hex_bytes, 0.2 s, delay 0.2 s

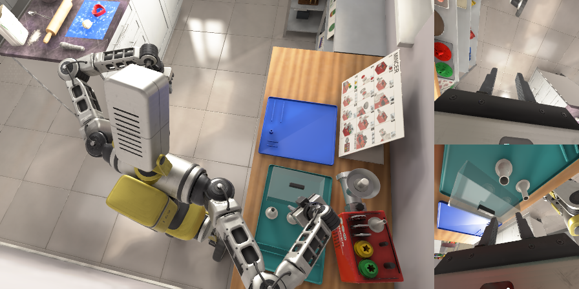R 199 1048 232, -23 89 40, -79 7 -61, 39. L -308 950 705, 0 100 0, -98 0 17, 40. Base. Camera 2076, -8 90 42, 100 9 0

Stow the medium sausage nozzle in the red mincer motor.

81291E9807DA7848A2A4B800800800800800800A27800800800
